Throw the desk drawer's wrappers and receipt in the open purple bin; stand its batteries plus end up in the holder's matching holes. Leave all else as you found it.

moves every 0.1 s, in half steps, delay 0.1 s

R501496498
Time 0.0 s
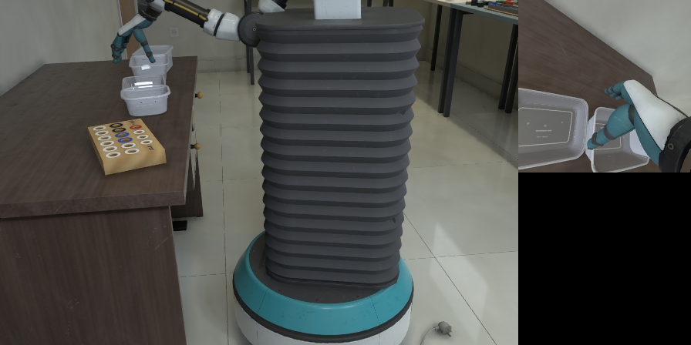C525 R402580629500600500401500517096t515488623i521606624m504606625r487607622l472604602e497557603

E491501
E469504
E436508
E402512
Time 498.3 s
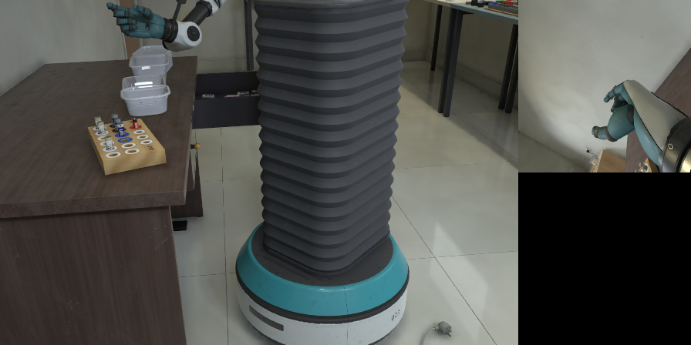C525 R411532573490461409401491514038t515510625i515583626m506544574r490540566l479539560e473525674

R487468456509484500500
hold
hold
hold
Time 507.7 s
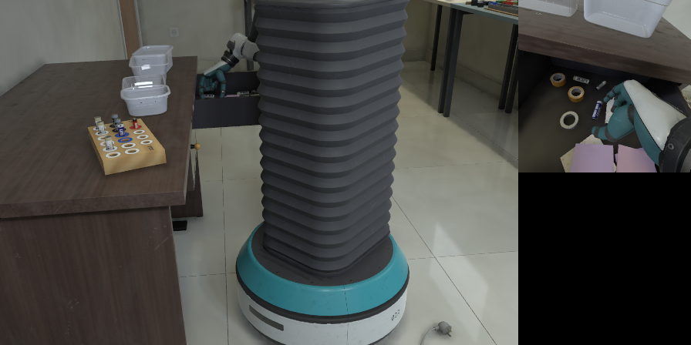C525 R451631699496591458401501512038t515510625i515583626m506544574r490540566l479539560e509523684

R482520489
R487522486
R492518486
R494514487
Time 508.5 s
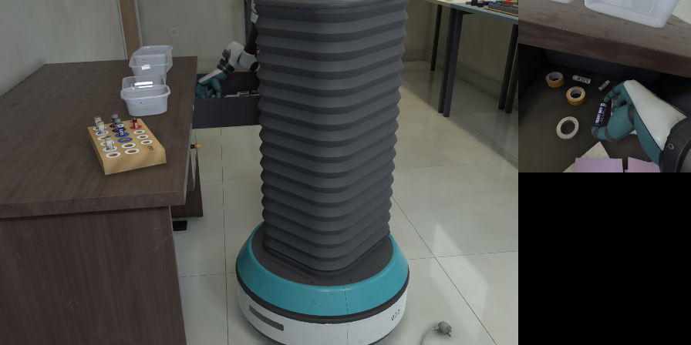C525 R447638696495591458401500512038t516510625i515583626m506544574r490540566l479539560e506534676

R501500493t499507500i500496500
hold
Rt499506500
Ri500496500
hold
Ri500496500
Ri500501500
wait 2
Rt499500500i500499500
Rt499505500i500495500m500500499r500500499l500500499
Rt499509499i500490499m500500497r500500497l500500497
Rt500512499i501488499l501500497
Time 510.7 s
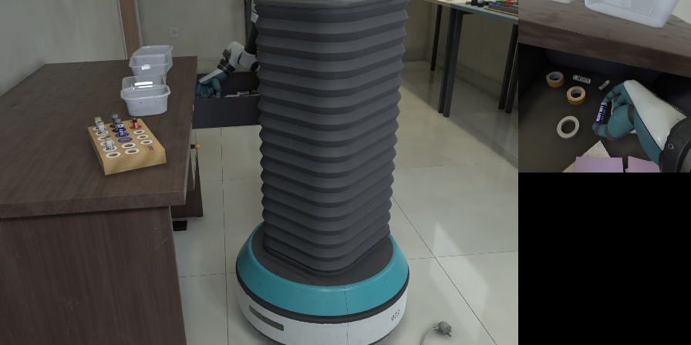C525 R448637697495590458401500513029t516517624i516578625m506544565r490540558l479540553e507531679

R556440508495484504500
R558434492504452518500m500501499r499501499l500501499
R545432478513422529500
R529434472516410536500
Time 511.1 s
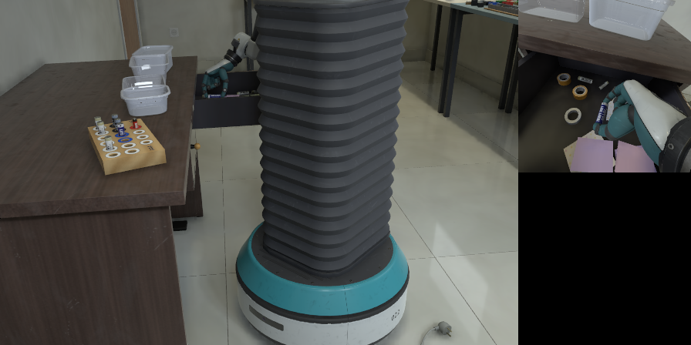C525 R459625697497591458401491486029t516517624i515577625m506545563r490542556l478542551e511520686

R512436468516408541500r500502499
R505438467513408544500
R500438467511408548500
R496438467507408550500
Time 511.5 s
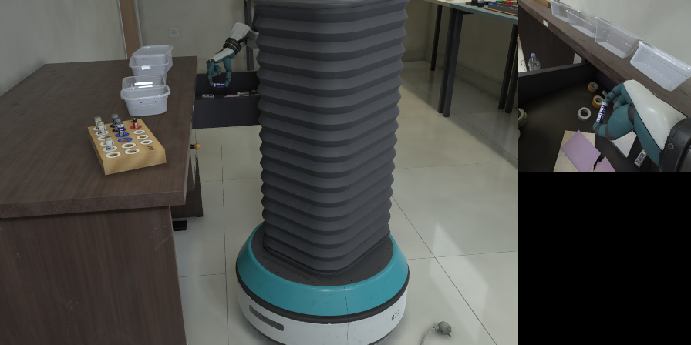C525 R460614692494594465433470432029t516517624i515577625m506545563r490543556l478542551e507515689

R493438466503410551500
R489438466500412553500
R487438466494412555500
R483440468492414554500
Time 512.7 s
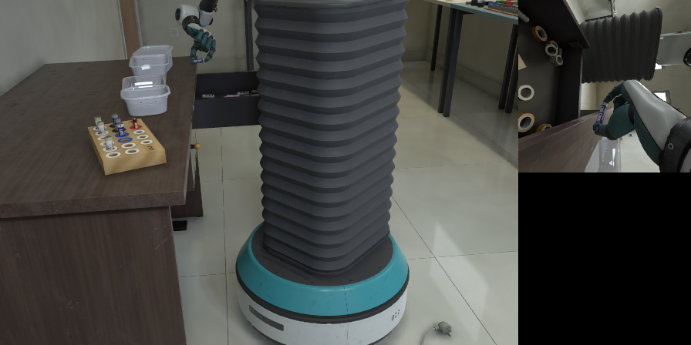C525 R444592675481567428593488465029t516517624i515577625m506545563r490543556l478542551e476506687

R484528490498476521500
R495526494
R500522496501498502500
R502518495
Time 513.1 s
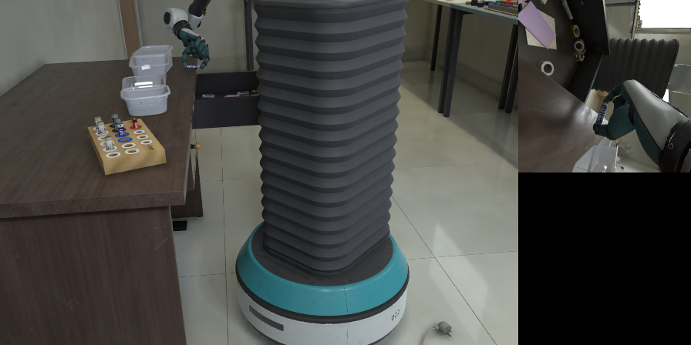C525 R441598673484564425598500480029t516517624i515577625m506545563r490543556l478542551e475515682

R502514495
R502508495t502512499
R502504495
hold
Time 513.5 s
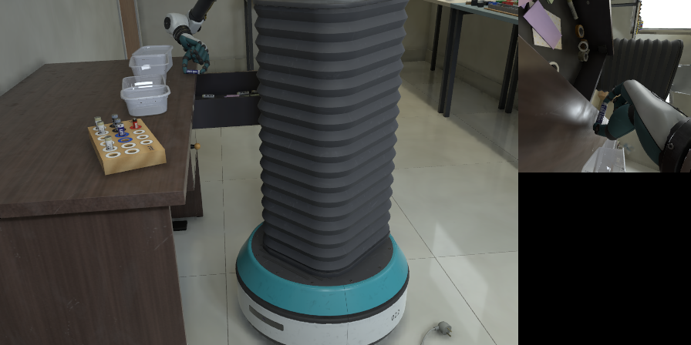C525 R441601673484564425598500480029t516517624i515577625m506545563r490543556l478542551e475519679

hold
hold
Rt501506499i501494499
R503494497t501500500i500500501
R503492497t500498500i500502500
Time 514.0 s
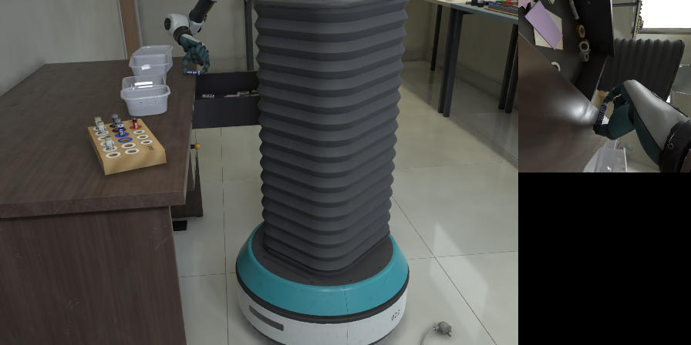C525 R441601673484564425598500480029t515517625i515578625m506545563r490543556l478542551e475520679

R503490497t501496500i500503500
R502486495t500496500i500503500
R502480495t500495500m500500501r500499501l500500501
R503472497t500497500m500499505r500498504l500498504
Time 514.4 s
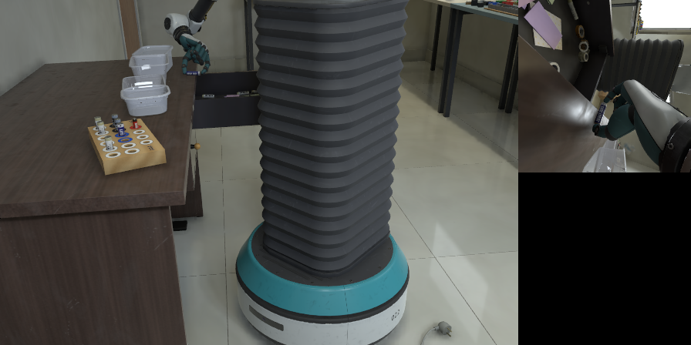C525 R441600673484564425598500480035t515513625i515582625m506545563r490543556l478542551e475517681

R503466497t500499500m500500506r500499503l500499503
R503464497m500500506r500498506l501498505
R504464494500504500500m500500506r500500504l501500503
R505462491496518495500m500499505r500500504l500500503
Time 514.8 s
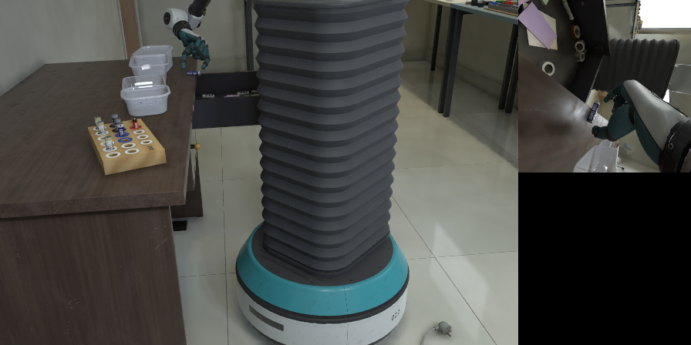C525 R441595673484564425598500480037t515511625i514582625m506544570r490541561l478540556e475508685

R508462488491536489500r500500502l500500502
R506468484483558481500r500500502
R501476482474576477500m500500501
R496480482465586472500r500500502l501500501
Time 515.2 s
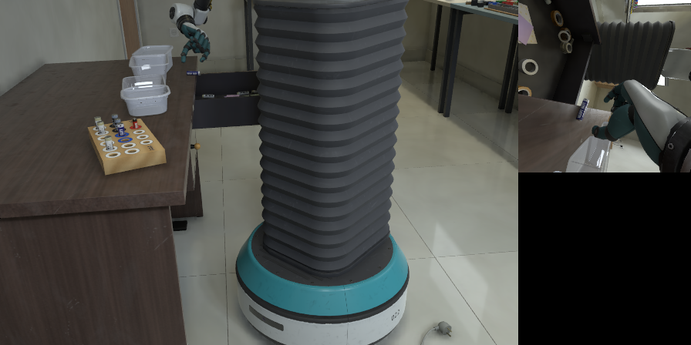C525 R441589671465560428584486448037t515511625i514582625m506543574r490541565l478540558e480503689

R493482484460588470500r500499501
R492484486455586468500r500499501
R491484489449582466500
R490484493443578466500
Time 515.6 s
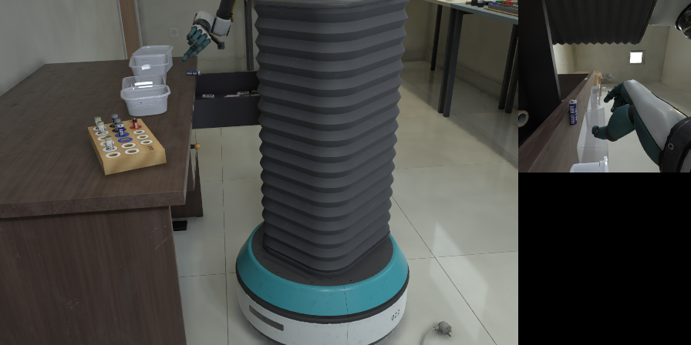C525 R438586670439551440537452421037t515511625i514582625m506543574r490540566l479540559e494507691

R491482495439572466500l500499501
R493484499433568469500
R495486502430564470500
R497490503426562472500
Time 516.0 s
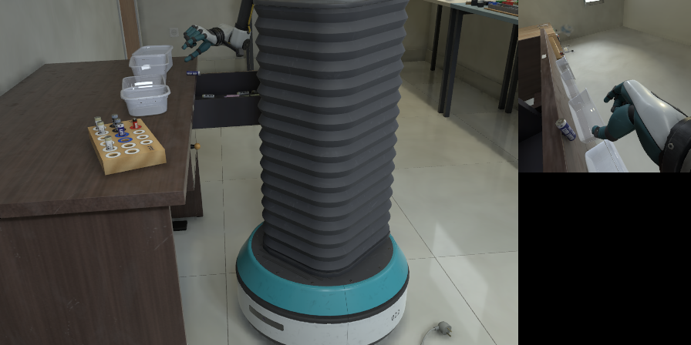C525 R436583670425544450494421439037t515511625i514582625m506543574r490540566l479539560e505512691

R500492504421558472500
R502494505417554476500
R504498505415552481500
R508504503416550485500
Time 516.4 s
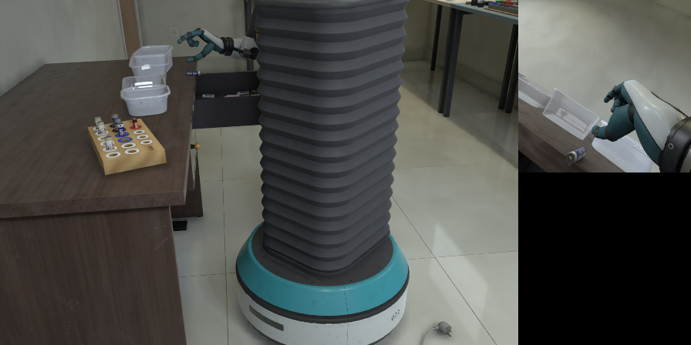C525 R436582672414532461464407504037t515511625i514582625m506543574r490540566l479539560e513517688

R512508503415550486500
R518514501414550488500
R521520497413552491500
R525524493416552494500
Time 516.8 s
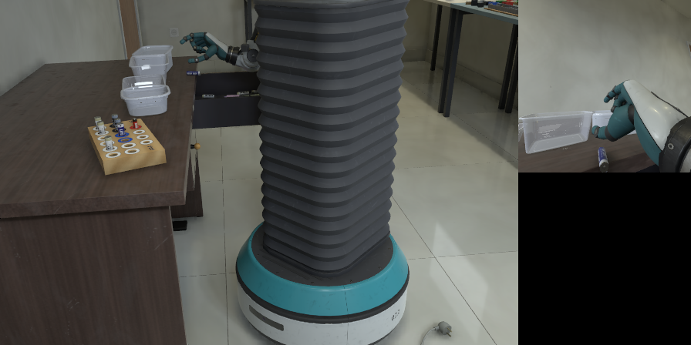C525 R438584673406522474467426559037t515511625i514582625m506543574r490540566l479539560e519522685

R530526489417554496500
R535528486424552497500
R537528481431550498500
R537526481442546498500
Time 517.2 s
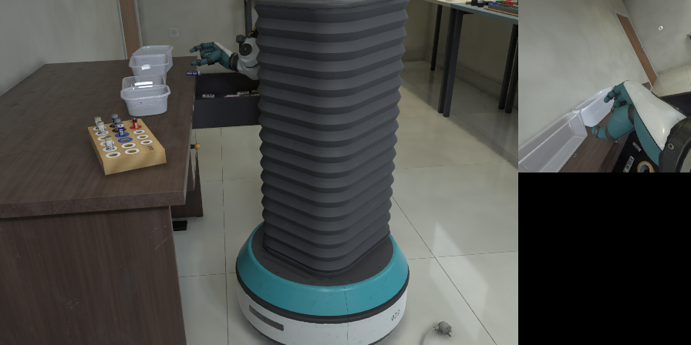C525 R444590673401516499494470595037t515511625i514582625m506543574r490540566l479539560e520526682

R532520479454538496500
R524514485470528496500
R517508488479520498500
R510502493
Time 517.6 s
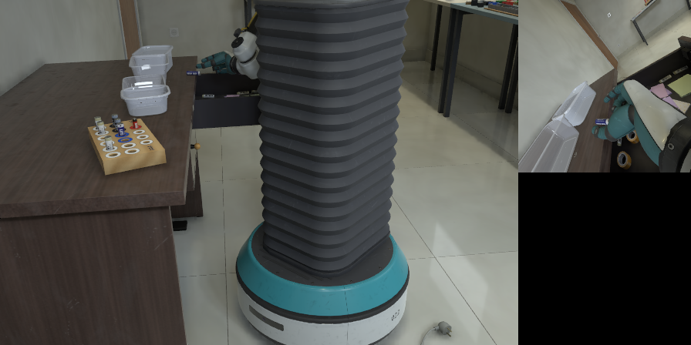C525 R450594670404520517517499598037t515511625i514582625m506543574r490540566l479539560e519528680

hold
R501498497500500500500
hold
hold
R499496498
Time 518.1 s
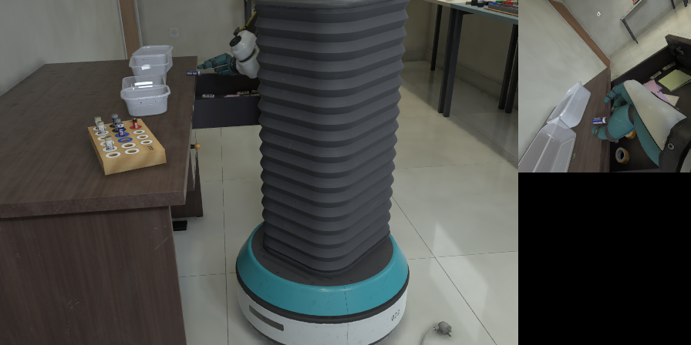C525 R451594670404520520520502598037t515511625i514582625m506543574r490540566l479539560e519529680

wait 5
R500500500
hold
hold
hold
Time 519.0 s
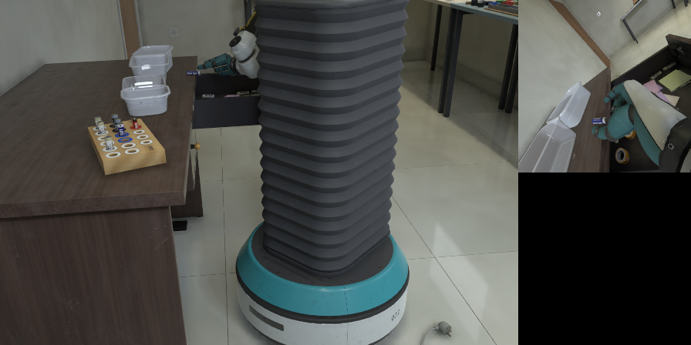C525 R451595670404520520520502598037t515511625i514582625m506543574r490540566l479539560e519529680

R488506499500498500500t500505500i501494500
R480514500501494497500t500511500i501488500
R476518500t500511500i500488500
R484518498500496500500t500511500
R490518498500498500500t500503500i500494500
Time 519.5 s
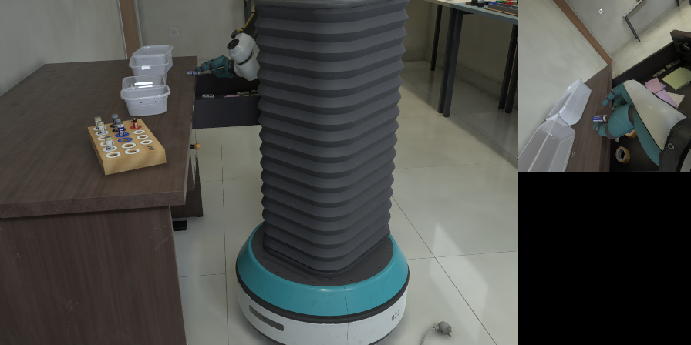C525 R447598670404521517517501598019t515523625i515570626m506543574r490540566l479539560e517530679

R495518498t500504500
R497516499t500502499i500497499
R499512498t500507498i500493498m500500498r500500498l500501498
Rt500502500i500497500m500501500r500500499l500500499
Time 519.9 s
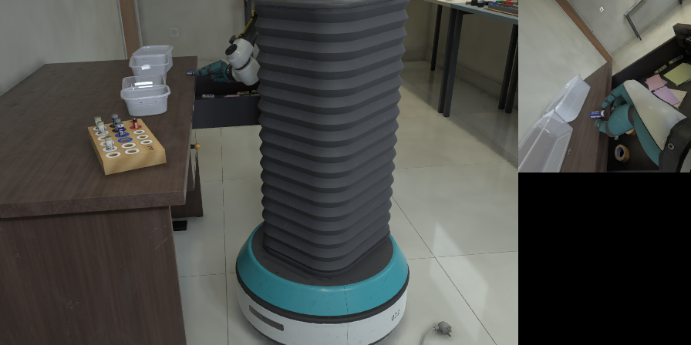C525 R446602670404521516517501599011t515528624i515565625m506543574r490540566l479539559e517533677

R499500498t500504499i500495499m500500499r500500499l500500499
Rt500507498i501493498m500500497r500500497l501500497
Rt499498501i500503501m500500501r500500501l501500501
Ri499506502
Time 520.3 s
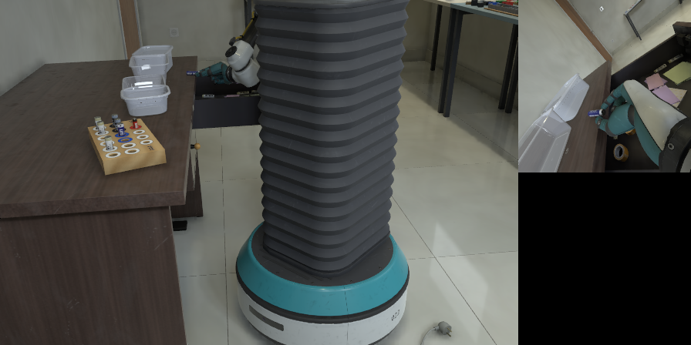C525 R446602670404521516517501599005t516532623i516560624m506544572r490540564l479539557e517533677

Ri499507502m500500502l500500502
Rt499496501i499502500
Rt499504501i500494500
Rt500505500
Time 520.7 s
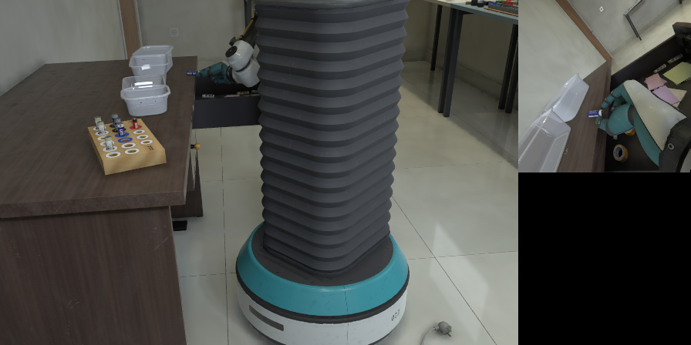C525 R447602670404521516517501599009t515530625i515565626m506544574r490540566l479539559e517533677

Rt500505500i501493500
Rt500506500i501493500
Rt500503499i501496499
Rt500507498i501492497m500500499r500500499l500500499
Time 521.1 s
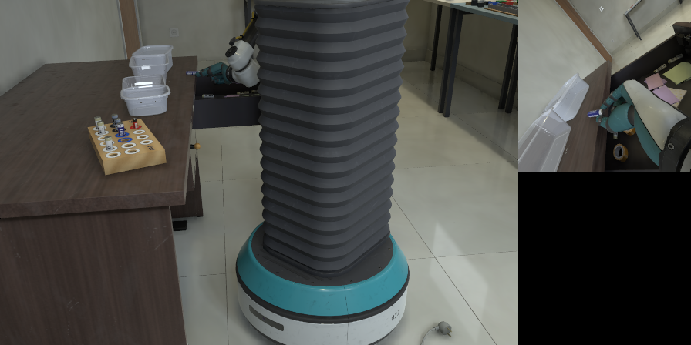C525 R447602670404521516517501599003t515534625i516559627m506544574r490540566l479539559e517533677

Rt501511496i502488495m500500497r500500497l501500497
Rt501512496
Rt501510497i502491497m500500497r500500497l501501497
Rt501506498i501495498m500500497r500500497
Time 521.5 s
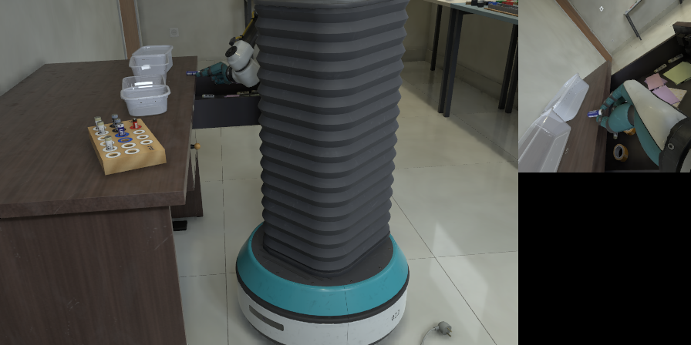C525 R446602670404521516517501599002t515534624i516558626m506544571r490540563l479539556e517533677

Rt500505499m500500497r500500497l500500498
Rm500500497r500501498l500500498
Rt501505499i500495499l500501499
hold
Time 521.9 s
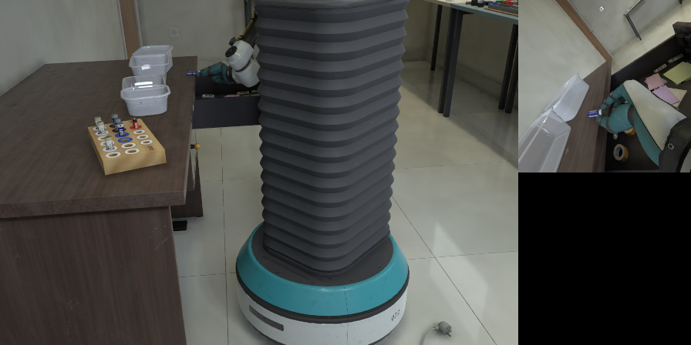C525 R446602670404521516517501599002t515534625i516559625m507544568r490540560l479540554e517533677

hold
R499494498
hold
hold
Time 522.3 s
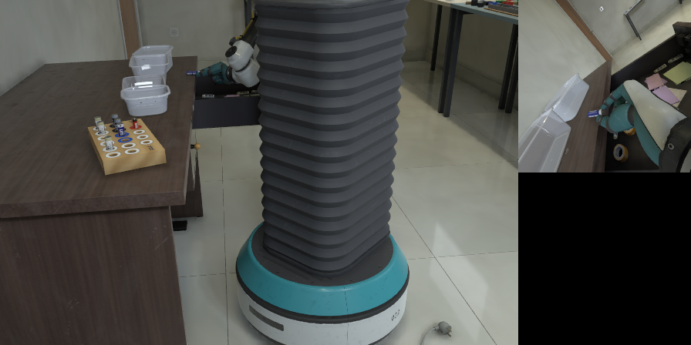C525 R446602670404521516517501599002t515534625i516559626m507544567r490541560l479541554e517533677

hold
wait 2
R500478496
R499456492498496505500
R490440472493482523500
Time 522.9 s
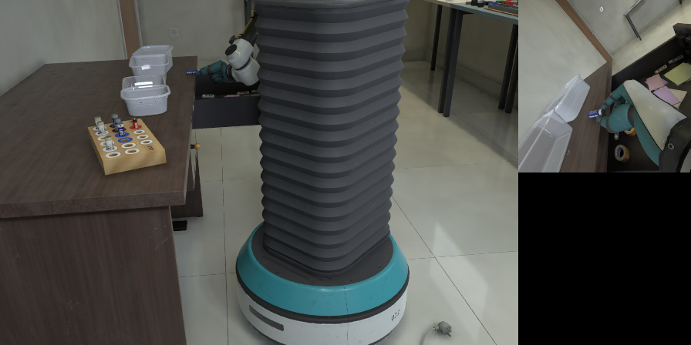C525 R446598670403520515516502599002t515534625i516559626m507544567r490541560l479541554e516530679

R482436449488468542500t501506498i501494498
R474436424489454553500t501507498i501493498m500500499r499501499
R470436408491444552500t501508497i501492497m500501498r499501498l500500499
R468444396498436545500t502509497i502491497m500501498l500501498
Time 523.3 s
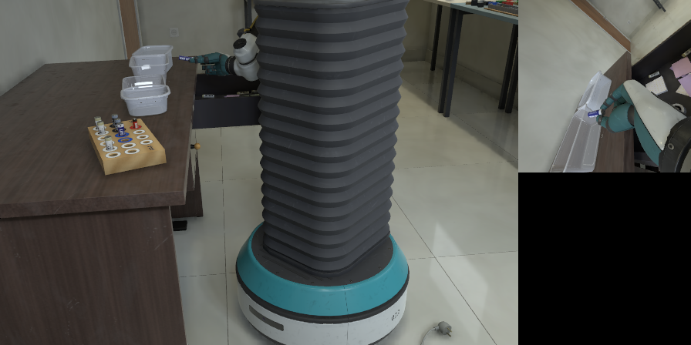C525 R441585657401491488487510599002t515534624i516559626m507544566r490542559l479541554e524531677

R470450384504432538500t502510497i502490497m500501498r500501498
R473460376512430532500t502512496i502489496m500500498r500501498l500501498
R478466372519432527500m500500498
R482470368524434524500r500501499
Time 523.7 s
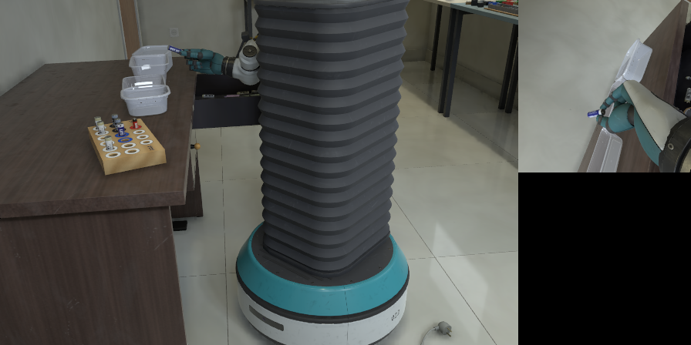C525 R437576632421472446444497583002t515535624i516558625m507545564r490542557l478542551e528535672

R486472366528438523500r500501499
R491476364530440524500
R494480360532442523500
R495480357536444526500
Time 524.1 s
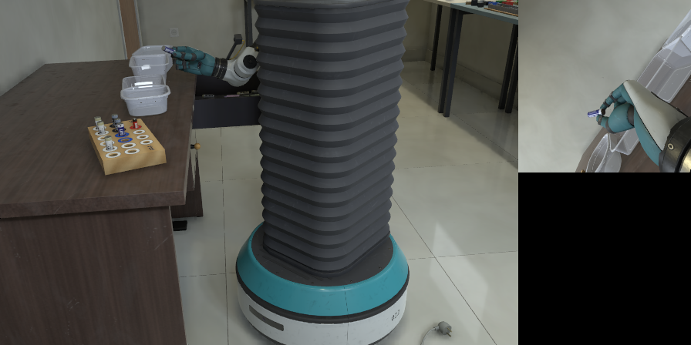C525 R436572602457477412417471548002t516535624i516559625m507545563r490543556l478542551e526541666

R497480357538446527500
R500482358543450531500
R502482359543454533500
R503484360546458539500
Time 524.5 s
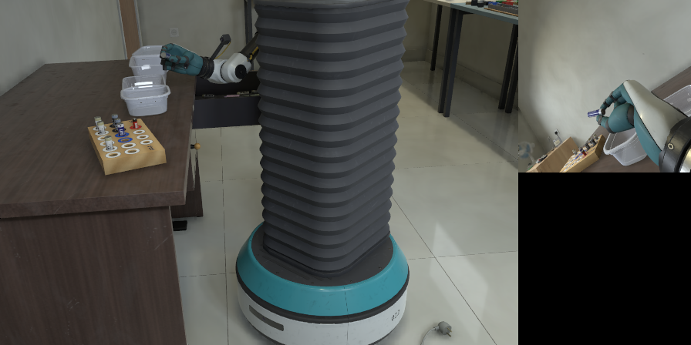C525 R437569574490497400417445509002t516535624i516559625m507545563r490543556l478542551e519548659

R504484362548462544500
R503484365552466551500
R503484371551470556500
R503486376551474560500
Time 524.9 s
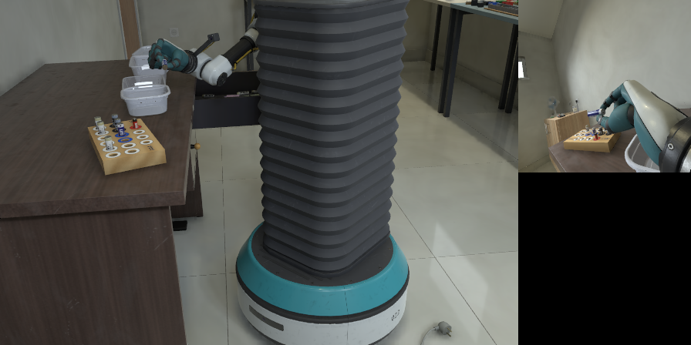C525 R439568552507526404437426476002t516535624i516559625m507545563r490543556l478542551e508554650

R501488381551478565500
R498488384547480566500
R496492388547478566500
R490496390546476563500
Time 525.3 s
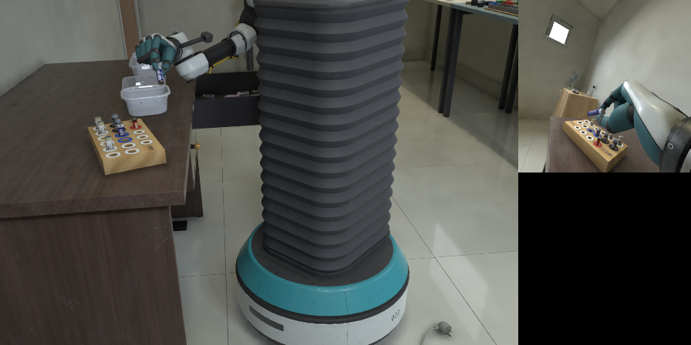C525 R439567528500560420483421441002t516535624i516559625m507545563r490543556l478542551e496558637

R487500394549476559500
R481504399551478550500
R477508405554482542500
R470510413559490528500
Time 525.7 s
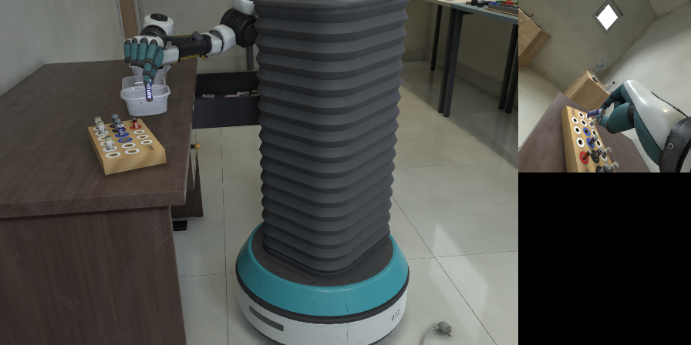C525 R434570510487581443514445418002t516535624i516559625m507545563r490543556l478542551e482558620

R467510421563498518500
R463508431565508508500
R462510445567520503500
R467518460559526500500
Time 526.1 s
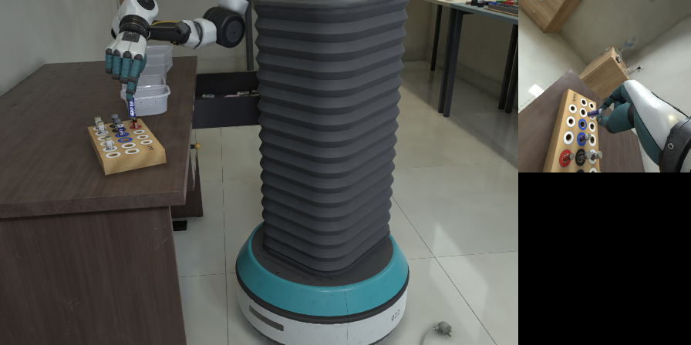C525 R426574499480597484509485402002t516535624i516559625m507545563r490543556l478542551e473552596

R479532477542524501500
R491540491522516501500
R499538498
R500526500503502501500t502509497i501491497
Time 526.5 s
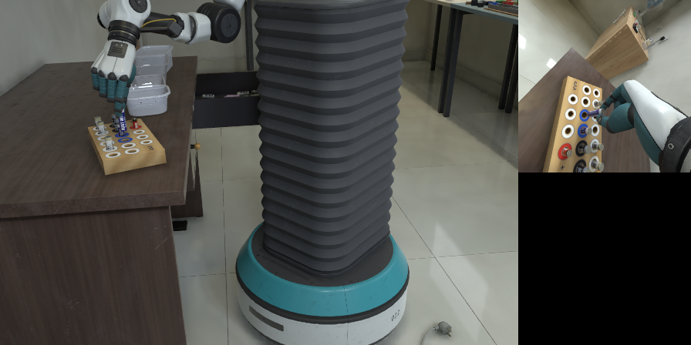C525 R424580497480598500500500400002t516535624i516559625m507545563r490543556l478542551e472548586

R500514500t502505499i500494499
R502502499t502504499i500495499m500500502r500499501l501499501
Rm500499503r500499502l501499502
Rr500499502
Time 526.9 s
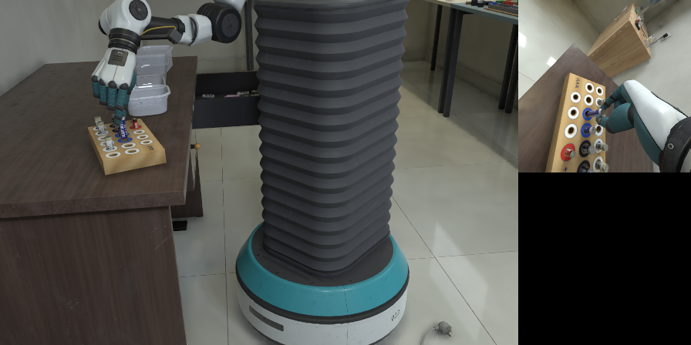C525 R424583497480598500500500400003t517534624i516559626m507545565r490542557l479541552e473548586

Rt500505499r500500502l500499502
hold
hold
hold
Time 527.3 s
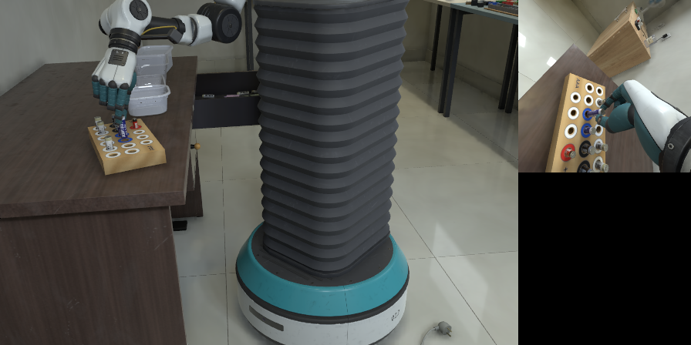C525 R424583497480598500500500400003t517534624i516559626m507544566r490542559l478540554e473549586

hold
R503496503
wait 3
R504498500
Rt499505498m500500501
